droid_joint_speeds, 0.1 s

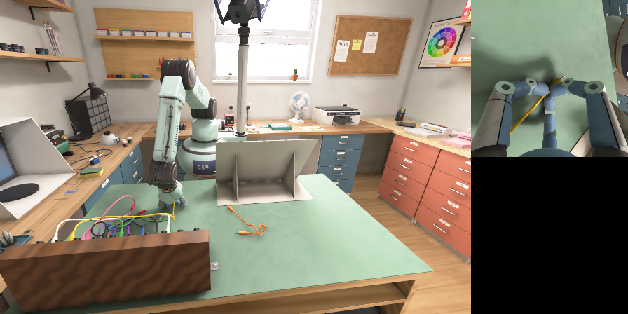R joints 15 52 95 -9 60 -131, 358 -138 826, -56 -1 -83, -45 85 29, 6, tips 0 -11 132, 10 5 130, -10 6 132. Torso joints 307. Base. Camera 1140 12 1339, -92 13 -38, 13 99 1

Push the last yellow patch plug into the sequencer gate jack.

[-0.02, -0.23, 0.15, -0.03, -0.01, 0.06, 1.00, 0.000, 0.000, 0.000, 0.000, 0.000, 0.000, 0.000, 0.000, 0.000, 0.000, 0.000, 0.000, 0.00]
